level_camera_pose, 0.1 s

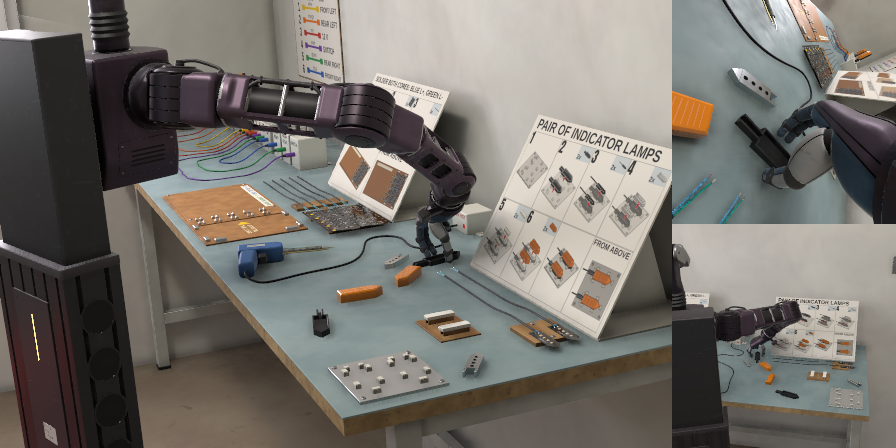R 150 601 1929, 20 97 12, -53 0 85, 42, tips 13 12 105, 20 66 105, 5 67 106, -8 34 56, -18 33 50. Base. Camera 615, -2 26 96, 100 7 0
R538650732520597512447500585042t500500500i500500500m500500500r500500500l500500500 B500500500

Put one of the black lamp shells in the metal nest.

R537650731520597512447500585031t500506500i500495501m500494500
